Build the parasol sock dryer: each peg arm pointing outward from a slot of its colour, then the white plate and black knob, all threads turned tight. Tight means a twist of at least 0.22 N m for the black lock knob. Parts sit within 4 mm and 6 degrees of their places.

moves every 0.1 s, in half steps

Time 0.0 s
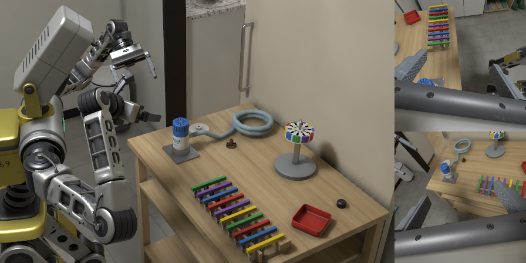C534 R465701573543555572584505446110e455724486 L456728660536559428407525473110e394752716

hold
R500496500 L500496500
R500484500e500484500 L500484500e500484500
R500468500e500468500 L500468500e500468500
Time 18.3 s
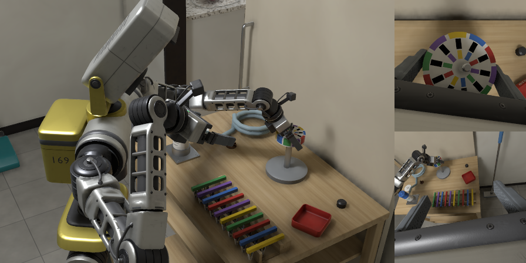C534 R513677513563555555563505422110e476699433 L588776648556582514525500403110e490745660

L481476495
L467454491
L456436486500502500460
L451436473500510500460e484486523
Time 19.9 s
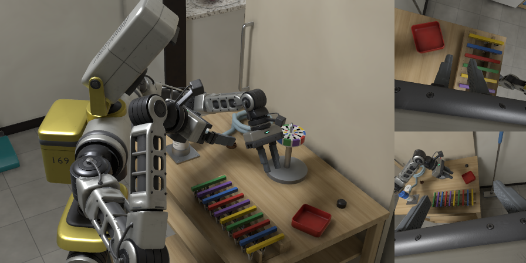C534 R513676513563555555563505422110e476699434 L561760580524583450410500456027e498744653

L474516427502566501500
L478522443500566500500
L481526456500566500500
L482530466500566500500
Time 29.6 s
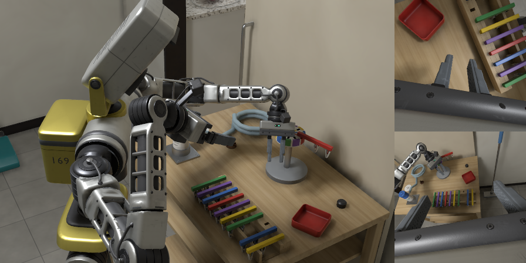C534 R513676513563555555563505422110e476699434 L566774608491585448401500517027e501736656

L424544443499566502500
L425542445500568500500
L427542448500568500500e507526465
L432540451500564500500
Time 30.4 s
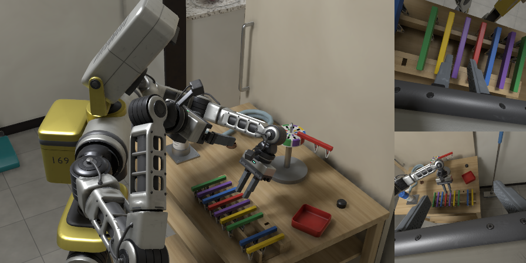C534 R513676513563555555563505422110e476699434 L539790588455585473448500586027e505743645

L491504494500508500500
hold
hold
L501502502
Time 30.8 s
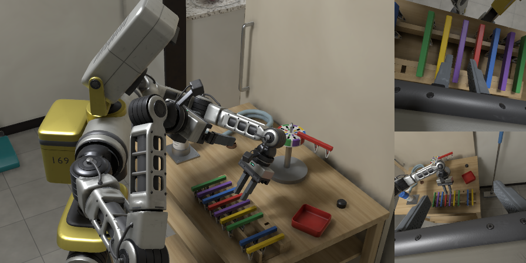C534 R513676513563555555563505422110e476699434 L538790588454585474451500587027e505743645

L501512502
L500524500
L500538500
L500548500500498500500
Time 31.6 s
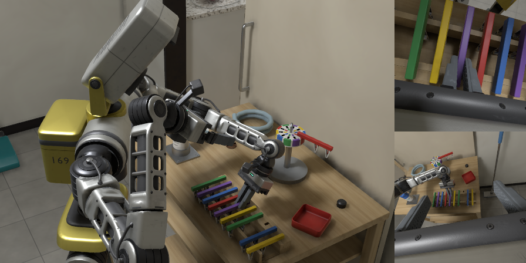C534 R513676513563555555563505422110e476699434 L538801588453584474451500587011e504746643

hold
hold
L500492500
L500476500
L502450501
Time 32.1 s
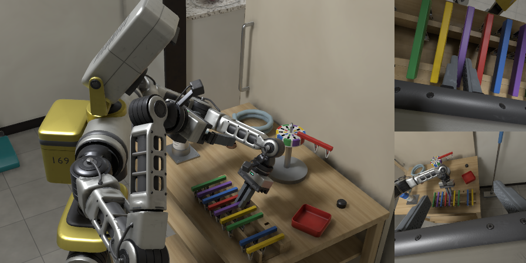C534 R513676513563555555563505422110e476699434 L538799588454585474451500587011e505745643

L503432503500498500500
L514436508500488500500
L530448518500478500500
L552454532500464500500
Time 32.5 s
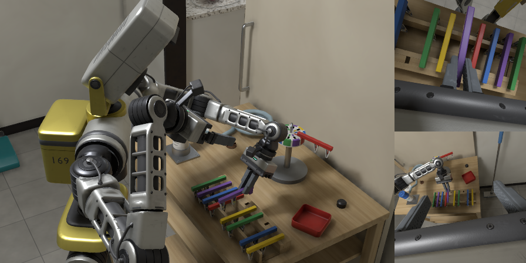C534 R513676513563555555563505422110e476699434 L541786590456585470443500582011e506741647

L569456543500452500500
L580454552500444500500
L587450554500440500500
L591450557500438500500
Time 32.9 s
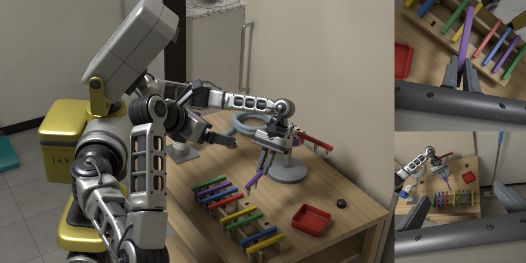C534 R513676513563555555563505422110e476699434 L558775601471585455415500553011e506735651

L593450557500438500500
L592450559501438498500
L590450559501438498500
L584454559501442498500
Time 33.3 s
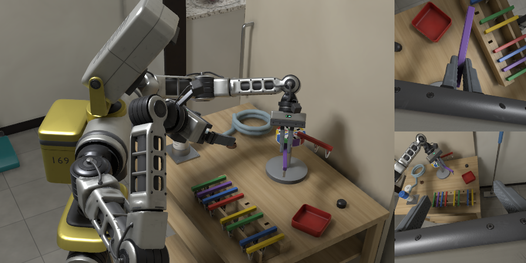C534 R513676513563555555563505422110e476699434 L578764614495585447400500509011e509727652

L576460557500448500500
L555480558500460500500
L533500556501472498500
L515512547502484499500
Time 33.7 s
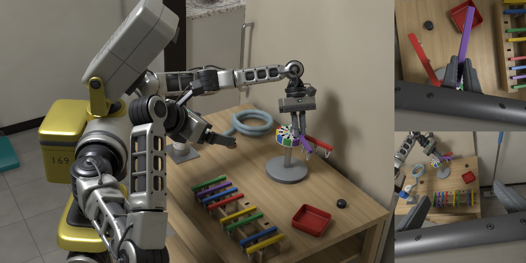C534 R513676513563555555563505422110e476699434 L590759627512584448403500478011e512722652

L502512532
L498508514
L499504504
hold
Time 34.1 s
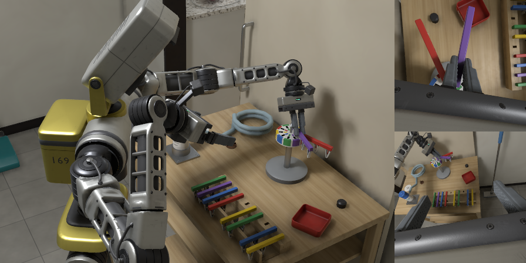C534 R513676513563555555563505422110e476699434 L590761631513585449403500475011e511722652

hold
hold
L499504498
L499510498
L498512499
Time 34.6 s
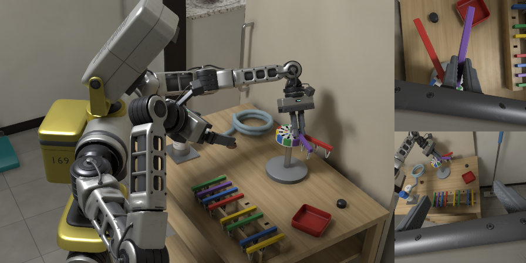C534 R513676513563555555563505422110e476699434 L590762631513585449403500475011e511722652

L498512499
L500510500
L500510500
L500512500
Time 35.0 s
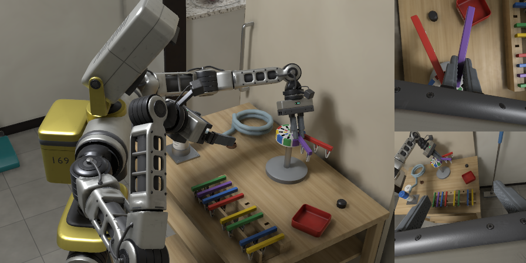C534 R513676513563555555563505422110e476699434 L590765631513585449403500476011e511723652

L500512500
L500510500
L500510500
L500512500
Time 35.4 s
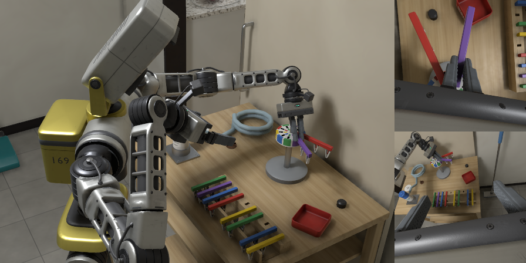C534 R513676513563555555563505422110e476699434 L590767631513585449403500476011e511724652

L500510500
L500508500
hold
L500502500
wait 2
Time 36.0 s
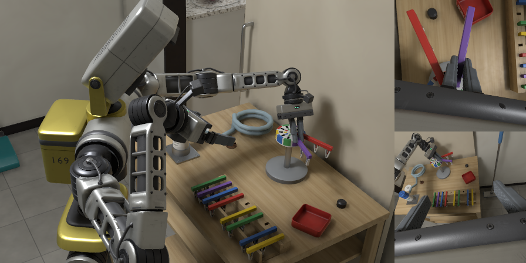C534 R513676513563555555563505422110e476699434 L590768631513585449403500476011e511725652

L500504500500500500510
hold
hold
hold
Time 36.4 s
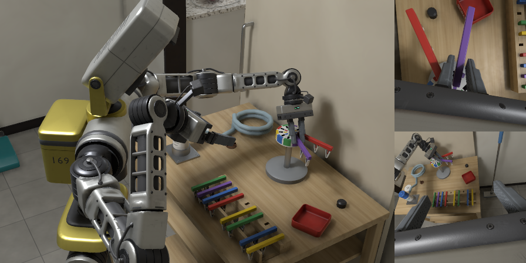C534 R513676513563555555563505422110e476699434 L590769631513585449403500476021e511725652

L500494500
L500482500
L498468499
L495452497500504500500
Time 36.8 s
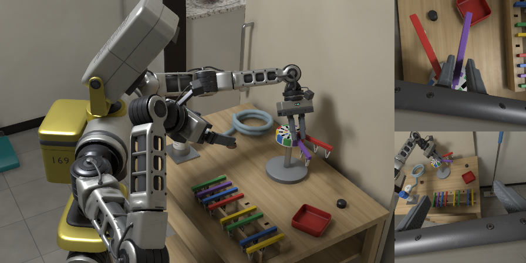C534 R513676513563555555563505422110e476699434 L589764631513585449403500476021e511724652

L486448492500510500506
L467472485500520500500
L444504475499532502500
L424534466499546502500
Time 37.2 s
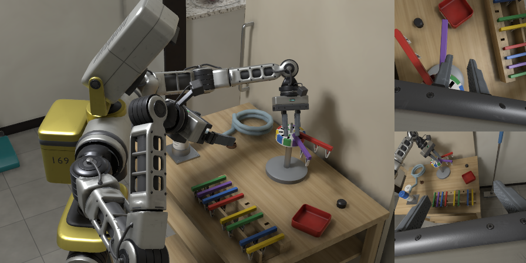C534 R513676513563555555563505422110e476699434 L580760626503585447400500495027e508723656

L410550458500556500500e469542517
L398558455500562500500
L396560454498564501500
L396560454498564501500
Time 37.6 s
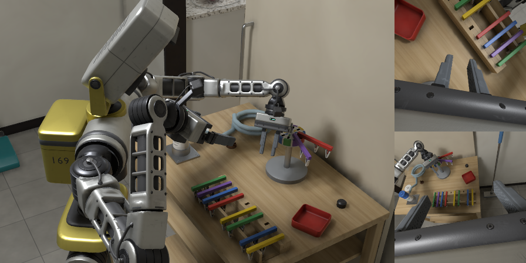C534 R513676513563555555563505422110e476699434 L559773616479585451408500540027e501732659

L396560456499564502500
L398560457500562500500
L403556458500560500500
L418548466499552502500
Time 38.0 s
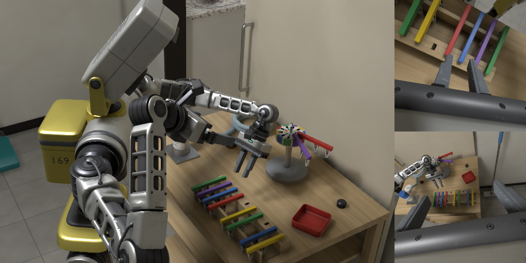C534 R513676513563555555563505422110e476699434 L537785607460585466436500577027e496738660

L434538475499540502500
L457526483500528500500
L476514490500516500500
L489506495
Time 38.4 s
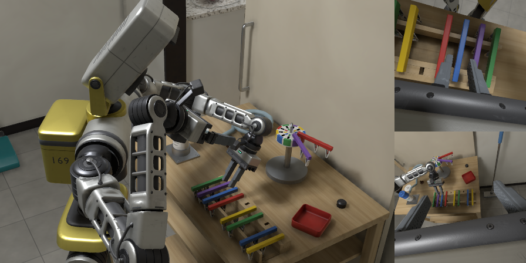C534 R513676513563555555563505422110e476699434 L529790603454585474451500587027e495741659

L498502499500502500500
hold
hold
L500512500
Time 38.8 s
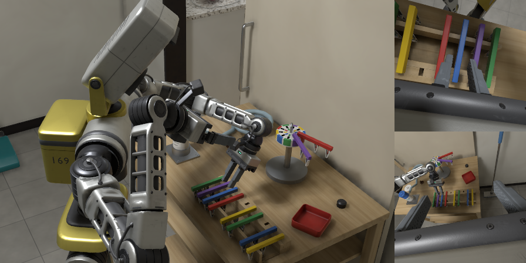C534 R513676513563555555563505422110e476699434 L529791603454585474451500587027e495741659

L500524500
L500538500
L500546500
L500538500
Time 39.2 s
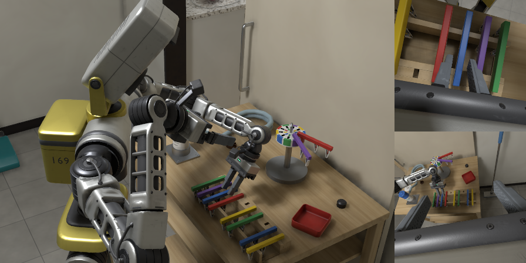C534 R513676513563555555563505422110e476699434 L529799603453585474451500587027e495743657

L502524501500498500473
L500512500
L500504500500500500500
L500500500
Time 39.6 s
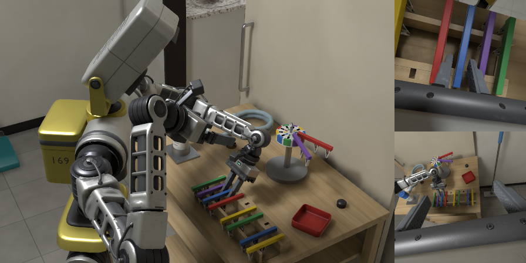C534 R513676513563555555563505422110e476699434 L529801603454585474451500587027e495744656

hold
hold
hold
hold
L500496500
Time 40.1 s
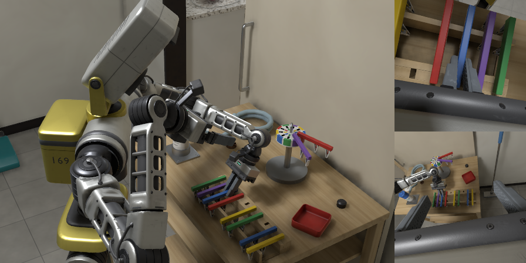C534 R513676513563555555563505422110e476699434 L529801603454585474451500587011e495744656

L500484500
L500468500
L502448501
L504432501500496500500
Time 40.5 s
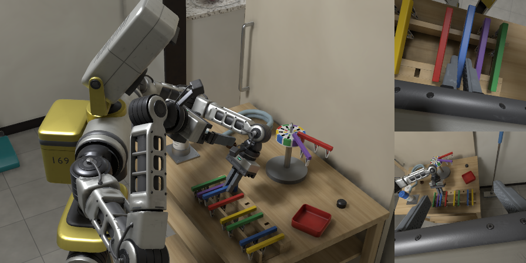C534 R513676513563555555563505422110e476699434 L529795603454585474451500587011e495742658

L512430503500480500500
L519438505500462500500
L530442510499446502500
L538442512499436502500
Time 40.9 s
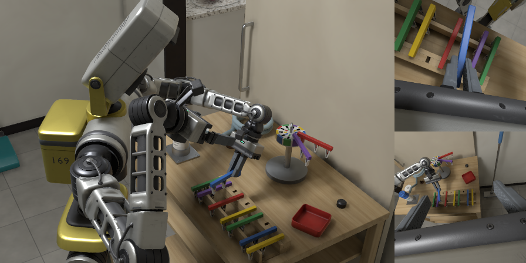C534 R513676513563555555563505422110e476699434 L533780605462585463430500571011e493737663

L540442513500432500500
L540444514500432500500
L542444515500432500500
L545444516500430500500
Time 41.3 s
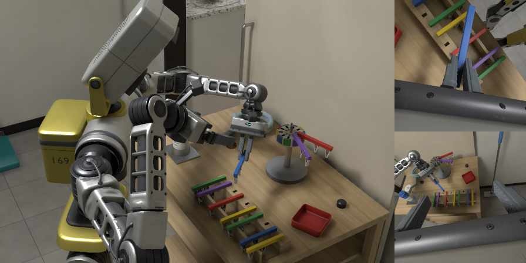C534 R513676513563555555563505422110e476699434 L542768608485585449404500527011e488731670

L548446521500430500500
L554450524498432499500
L559456528498432499500
L564462533500430500500
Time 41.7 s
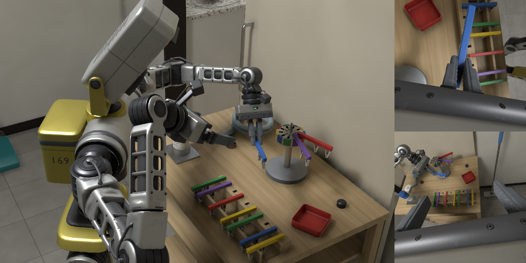C534 R513676513563555555563505422110e476699434 L554757613513585448403500476011e484725674

L572466540500430500500
L583472546500430500500
L594484553500432500500
L604494560502432501500
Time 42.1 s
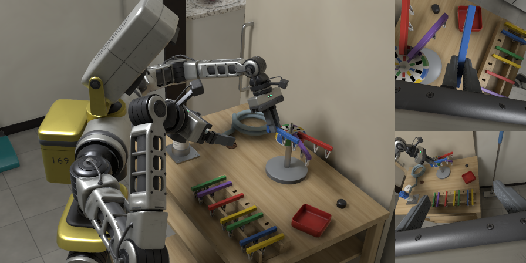C534 R513676513563555555563505422110e476699434 L571751623537585461428499430011e488724673

L609502566502434501500
L610506568501436498500
L605508565501440498500
L592510559502444501500
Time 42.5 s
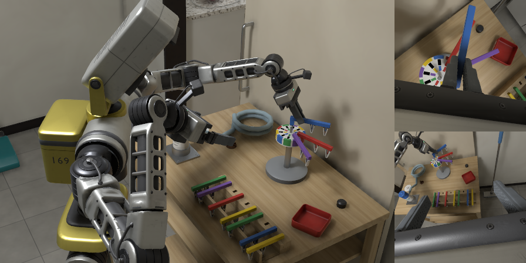C534 R513676513563555555563505422110e476699434 L595751638550585482469499405011e500725664

L565524546502456501500
L535540532502470499500
L510542519502484499500
L496534509500494500500
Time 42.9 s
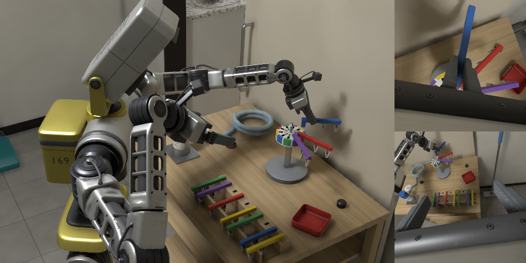C534 R513676513563555555563505422110e476699434 L604758646553585496493500400011e505726659

L493520502
hold
hold
hold
L500502500
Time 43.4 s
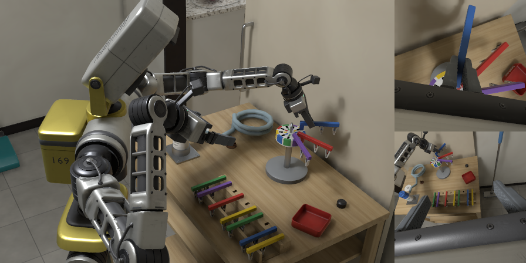C534 R513676513563555555563505422110e476699434 L603761646553585496493500400011e504727659

L498506499
L498510499
L498512499
L500512500
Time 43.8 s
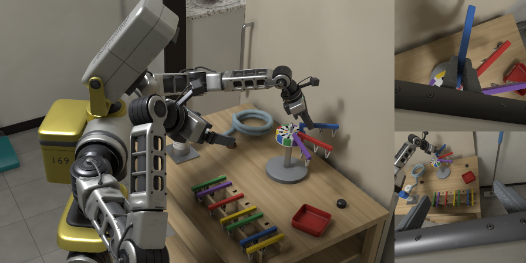C534 R513676513563555555563505422110e476699434 L602763646553585496493500400011e503728659

L500512500
L500512500
L500510500
L500510500
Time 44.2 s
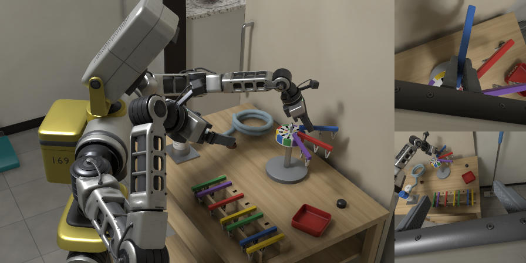C534 R513676513563555555563505422110e476699434 L603765646553585496493500400011e503728659

L500512500
L500512500
L500510500
L500508500
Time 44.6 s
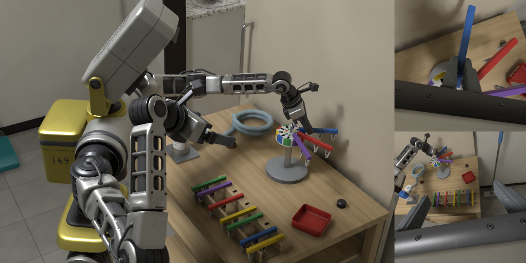C534 R513676513563555555563505422110e476699434 L603768646553585496493500400011e503729659

L500506500
L500504500
hold
hold
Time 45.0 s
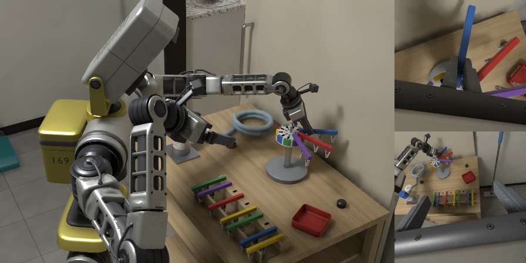C534 R513676513563555555563505422110e476699434 L603768646553585496493500400011e503730659

L500500500500500500510
hold
hold
L500490500
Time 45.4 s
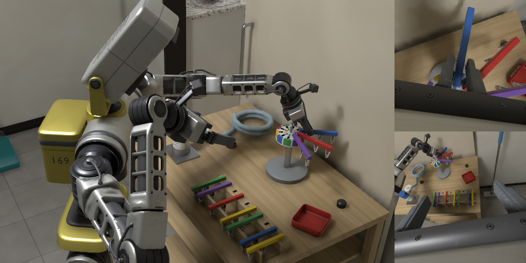C534 R513676513563555555563505422110e476699434 L603768646553585496493500400021e503730659

L500476500
L497458497500502500500
L494442492500506500506
L483444477500520500500e496488509
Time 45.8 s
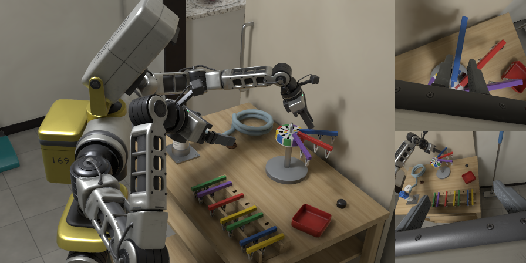C534 R513676513563555555563505422110e476699434 L602758645553585494489500401027e503727660

L466462456500540500500e486498515
L452482440500554500500
L444494430500564500500
L441502427500568500500
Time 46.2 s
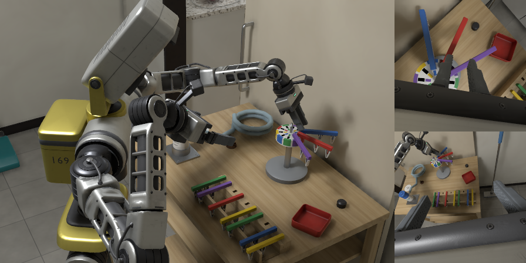C534 R513676513563555555563505422110e476699434 L591755631546585473449500414027e499727664

L439506426500568500500
L440512429500568500500
L440518430500570500500
L439526432499570502500
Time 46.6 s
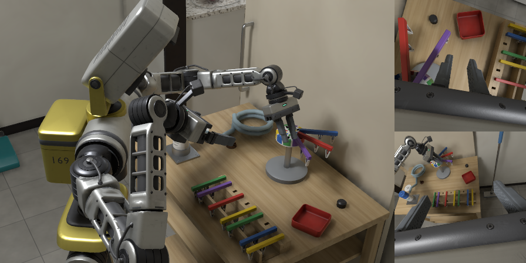C534 R513676513563555555563505422110e476699434 L578758615527585454413501451027e497729664

L440532437499568502500
L443536440500568500500
L443542442500570500500
L444548444499570502500
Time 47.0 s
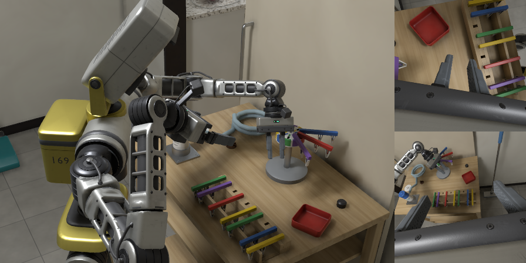C534 R513676513563555555563505422110e476699434 L565766602500585447400500501027e500732660

L446552447500568500500
L445552448500568500500
L445554448500568500500
L447554449500568500500
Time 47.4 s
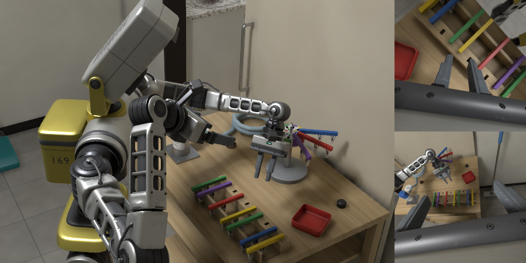C534 R513676513563555555563505422110e476699434 L554778590474585454413500550027e505737652

L447554451500568500500
L451548456500562500500
L460542465500554500500
L472532474500540500500
